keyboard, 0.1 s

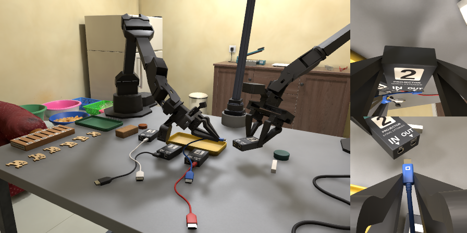R 116 280 710, 76 59 -29, -28 -11 -95, 10. L 227 284 713, -45 86 -24, 40 -5 -92, 44. Camera 1122, 0 29 96, 100 -1 0

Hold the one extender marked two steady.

R> d1 r3 s2 x5 L> d2 r1 s9 e7 x5
